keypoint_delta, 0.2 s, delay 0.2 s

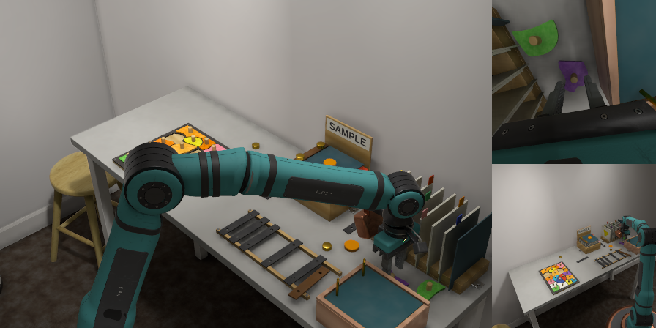R 311 1161 1175, 0 100 0, -78 0 -63, 36. Base. Camera 1212, -2 58 81, 100 4 0

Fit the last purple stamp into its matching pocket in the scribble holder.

R500524502496500497505500504
